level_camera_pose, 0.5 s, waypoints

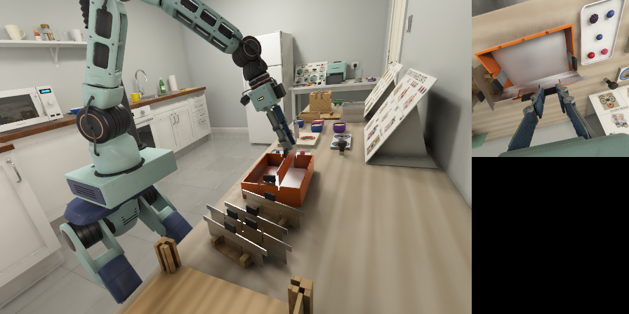R 130 231 661, 34 93 -12, 43 -4 90, 29. Base. Camera 366, -5 37 93, 99 13 0
R532558415534593488543496590029 B500500500

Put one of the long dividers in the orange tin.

R532563415534593488543496590018
